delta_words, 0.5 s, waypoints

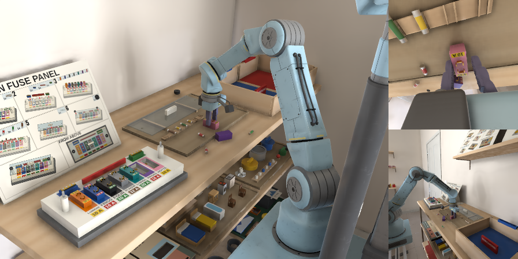R 88 642 1284, 0 100 -1, 57 0 82, 32. Base. Camera 677, 2 47 88, 100 -5 0

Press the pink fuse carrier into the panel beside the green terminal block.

R close 32 B500500500
